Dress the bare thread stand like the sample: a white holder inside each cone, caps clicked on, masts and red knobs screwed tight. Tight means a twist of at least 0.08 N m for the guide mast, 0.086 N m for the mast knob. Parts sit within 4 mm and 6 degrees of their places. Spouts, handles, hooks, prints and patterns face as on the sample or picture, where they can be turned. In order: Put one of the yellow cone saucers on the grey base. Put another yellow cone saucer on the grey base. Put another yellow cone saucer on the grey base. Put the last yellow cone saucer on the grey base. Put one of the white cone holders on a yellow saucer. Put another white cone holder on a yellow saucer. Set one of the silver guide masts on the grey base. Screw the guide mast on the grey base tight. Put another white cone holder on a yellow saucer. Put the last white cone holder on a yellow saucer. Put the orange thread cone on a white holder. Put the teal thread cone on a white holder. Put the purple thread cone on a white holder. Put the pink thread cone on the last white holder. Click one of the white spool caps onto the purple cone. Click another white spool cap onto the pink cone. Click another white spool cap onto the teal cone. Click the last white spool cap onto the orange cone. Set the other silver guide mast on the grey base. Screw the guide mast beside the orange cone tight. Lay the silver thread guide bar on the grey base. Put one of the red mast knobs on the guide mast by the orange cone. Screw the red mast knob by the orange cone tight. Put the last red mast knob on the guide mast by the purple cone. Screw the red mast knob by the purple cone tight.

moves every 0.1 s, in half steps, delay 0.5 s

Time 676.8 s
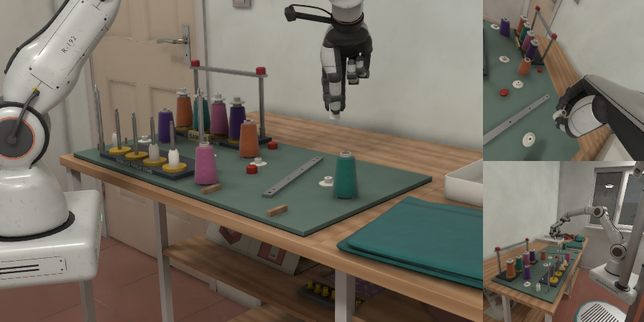C517 R546576604501600499511501599013t522550676i534585678m508583677r486559580l469559573e447499545

R399496544
R399498544
R399498544
R401498543
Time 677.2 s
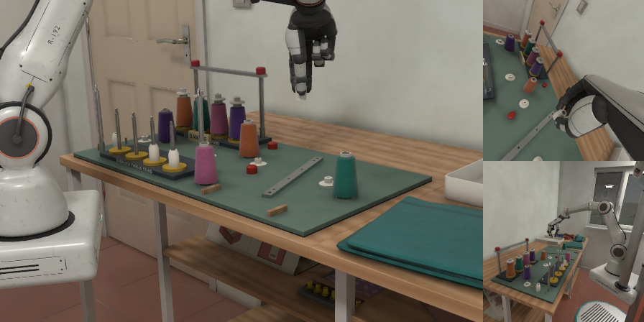C517 R528568616501600499511501599013t522550676i534585678m508583677r486561579l469559572e433491546

R400498540
R398498536
R395500530
R393502524
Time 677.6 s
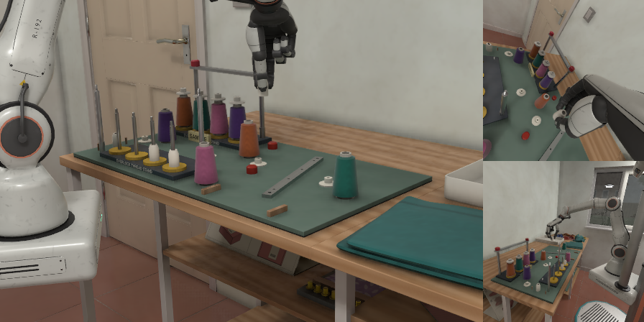C517 R506568627501600499511501599013t522550676i534585678m508583677r486561579l469559572e419485545

R394504518
R392506514
R391506509
R391506507
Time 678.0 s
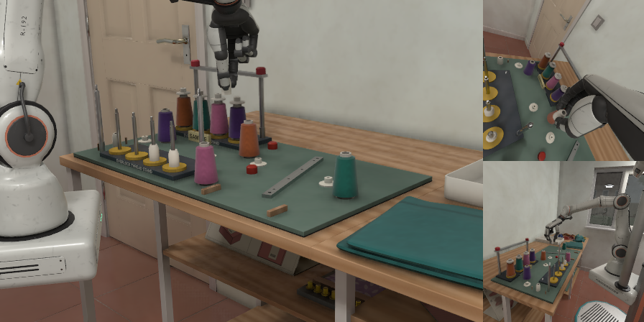C517 R485568637501600498511501599013t522550676i534585678m508583677r486561579l469559572e407482541

R395506508502500502500
R397508508
R405510507
R435518504
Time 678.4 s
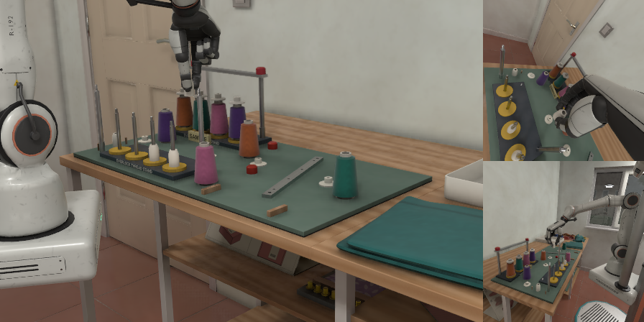C517 R462569642501600499511501599013t522550676i534585678m508583677r486561579l469559572e397481533

R468524501
R490520499
R498508498
hold
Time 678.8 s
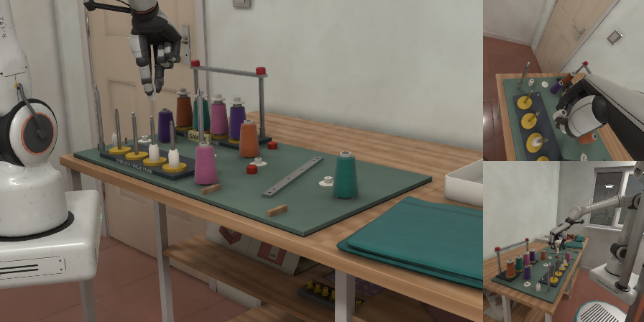C517 R439571644501600499511501599013t522550676i534585678m508583677r486561579l469559572e391481523

hold
hold
hold
hold
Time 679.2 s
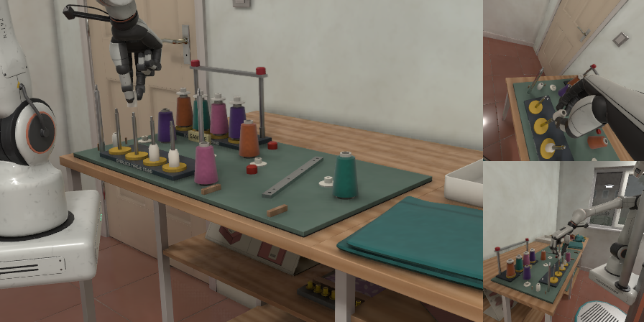C517 R429576645501600499511501599013t522550676i534585678m508583677r486561579l469559572e391482521

R502500496
hold
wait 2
R502508496
R503516494
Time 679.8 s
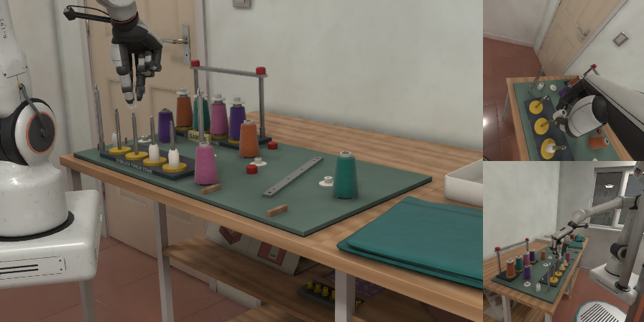C517 R429576645500600499511501599013t522550676i534585678m508583677r486561579l469559572e391482521

R503524494
R502530496
R500544498
R500556498t502512497i498492498
R500566498
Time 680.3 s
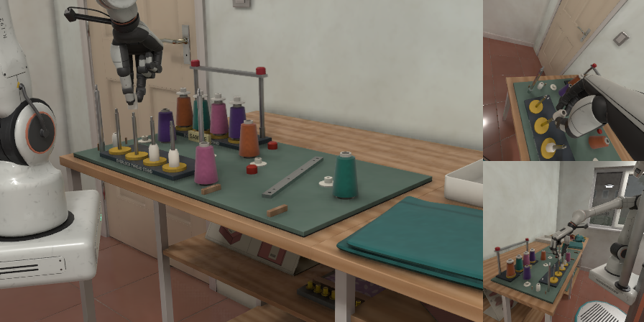C517 R429577645500600499511501599013t522550676i534585678m508583677r486561579l469559572e391482521

R500568498
R500566496
R500558496
R500542498
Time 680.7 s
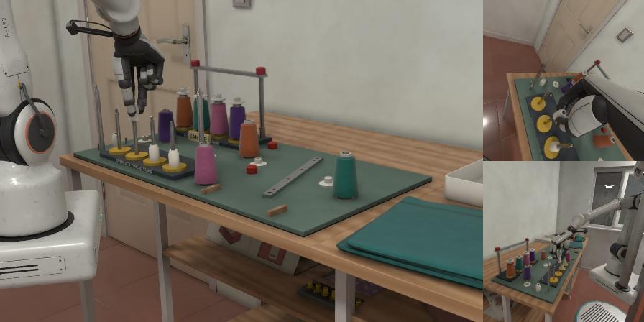C517 R430585644500600499511501599013t522550676i534585678m508583677r486561579l469559572e392481524

R500528496
R500514496
hold
hold
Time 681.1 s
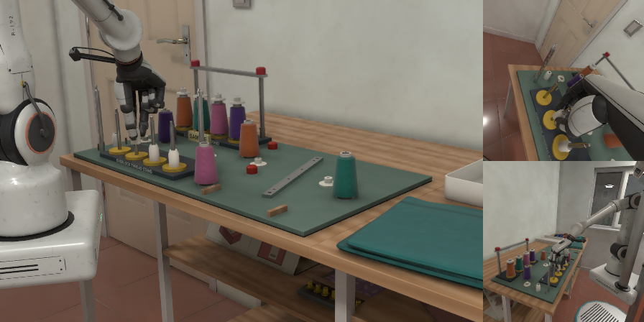C517 R429600644500600499511501599013t522550676i534585678m508583677r486561579l469559572e395481530

hold
Rt500506498i499496498m500497499
R500500498t500499500i500499500m500499500
Ri500501500m500501500
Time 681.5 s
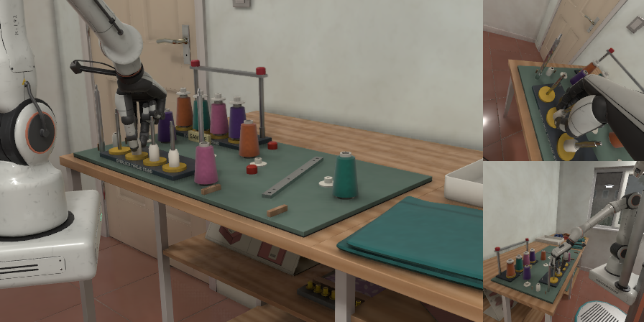C517 R430606644500600499511501599013t522550676i534585678m508583677r486561579l469559572e396481534

R500498498t500499500i500502500m500502500
Rt500498500i500502500m500502500
Rt500497500i500502500m500503500
Rt500491500i500508500m500510500r500498505l501498504
Rl500498504
Rt499494500i500504500m501506500r500497509l501498508
Rr500499506l501498506
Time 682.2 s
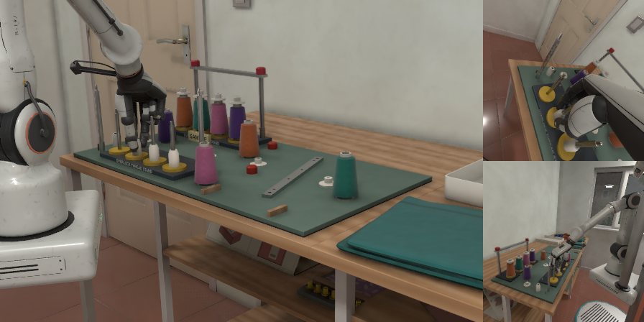C517 R430606644500600499511501599017t522548677i534588678m508585678r486561579l469559572e396481534

R500494498r500500505l500500504
R500476498r500500503l500500502
R502454498r500500503l500500503
R502430500
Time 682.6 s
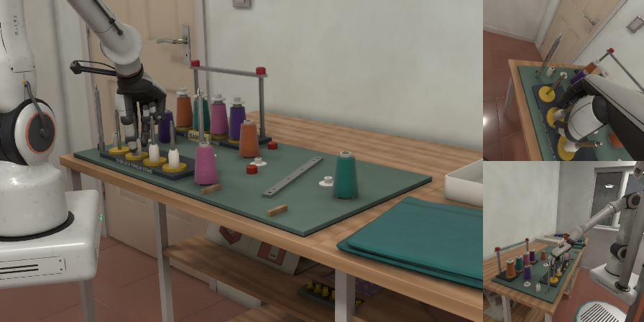C517 R430606644500600499511501599034t522539677i534595678m508594678r486559584l469557576e396481534

R500412500r500499502l501500502
R500404498498494500500l501500501
R500408504498488500500
R489438531500478500500
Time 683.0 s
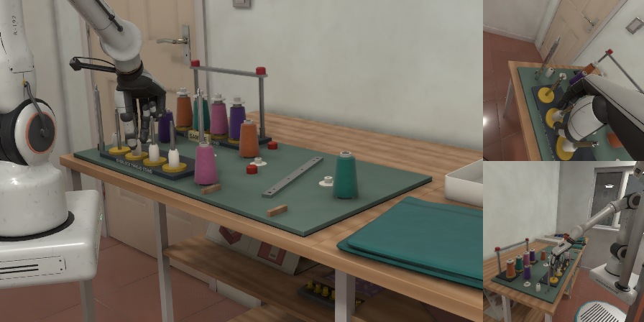C517 R430602644500600500511500599035t521538677i534595678m509595678r486558591l469556582e396481533

R478470560500470500500
R470492581498464502500
R467502589500464502500
R467516587502464502500
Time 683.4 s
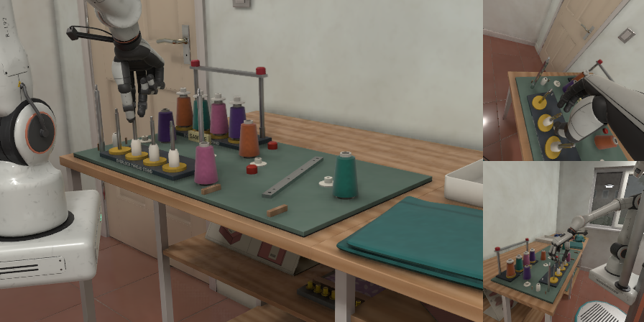C517 R430584644501600500508500600035t521538677i534595678m509595678r486557593l470556585e392481524

R468526581502464502500
R470540577502464502500
R473554574504464502500
R473564568504466502500
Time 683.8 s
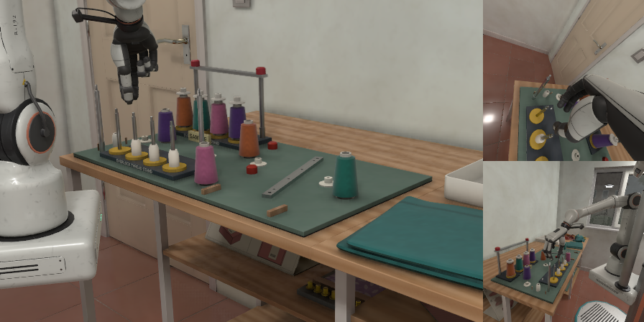C517 R425578658501600498485502599035t521538677i534595678m509595678r486557593l470556585e396481533

R476564558504470502500
R484554537504480502500
R492542517504490502500
R498524504
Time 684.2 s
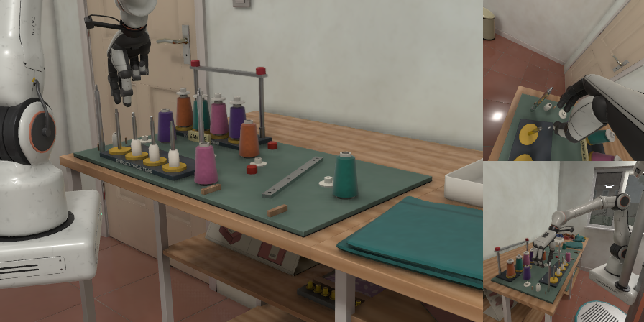C517 R419585676501600498460503591035t521538677i534595678m509595678r486557593l470556585e403484554

R498510500502500500500
hold
hold
R500500498
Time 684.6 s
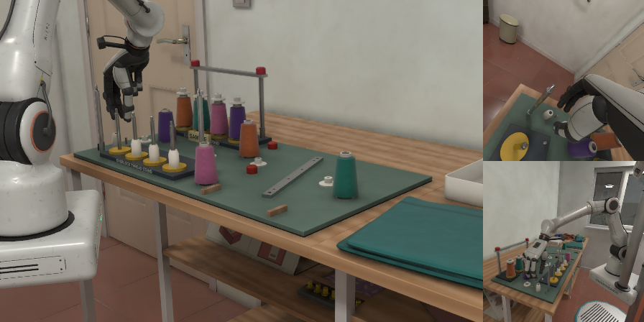C517 R415597686501600498443502582035t521538677i534595678m509595678r486557593l470556585e408491571

hold
hold
hold
R488510497
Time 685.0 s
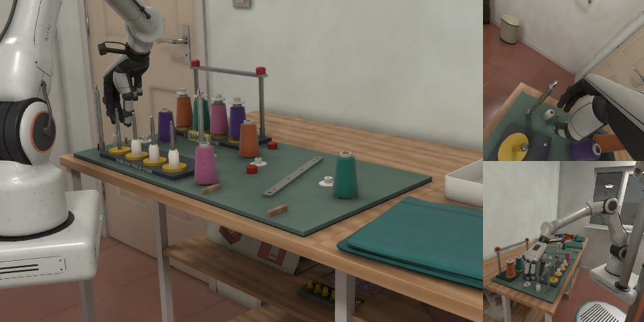C517 R414599687501600499443501582035t521538677i534595678m509595678r486557593l470556585e408492573

R478522496
R476530496
R482530496
R490526495
R498524496
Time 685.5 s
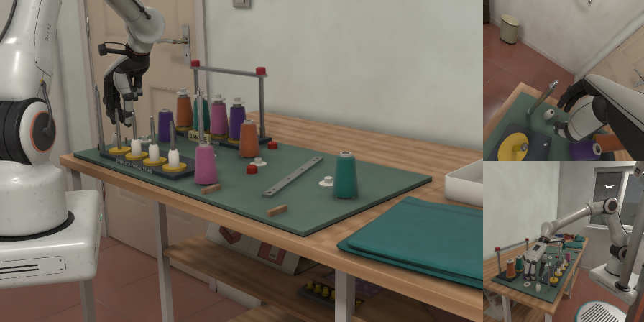C517 R415600687500600499443501582035t521538677i534595678m509595678r486557593l470556585e408492573

R500522498
R500520498
R500510498
hold
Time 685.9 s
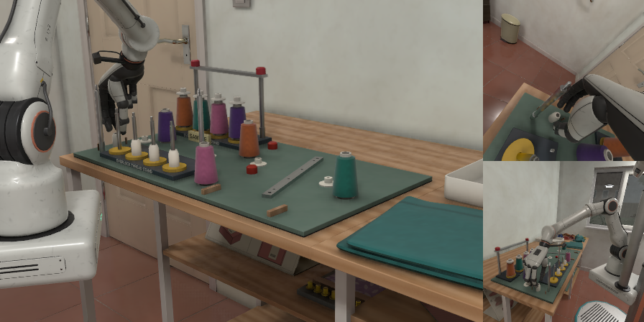C517 R410606686501600499443501582035t521538677i534595678m509595678r486557593l470556585e407493574

hold
hold
Rt500505500i500495500m500496500
R500500500
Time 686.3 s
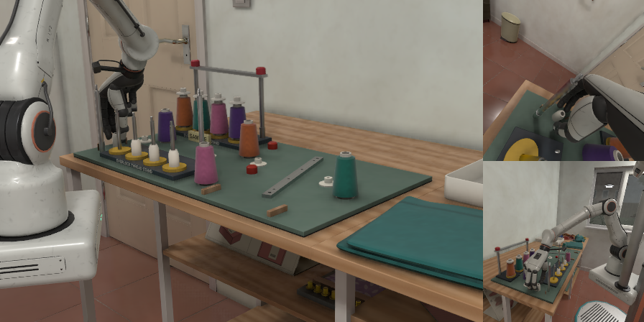C517 R410611686500600499443501582035t521538677i534595678m509595678r486557593l470556585e408494576

Rt500505500i500494500m500495500
R498500498t500504500i500494500m500495500
Rt500504500i500494500m500495500
Rt500504500i500494500m500495500
Rt500504500i500494500m500495500
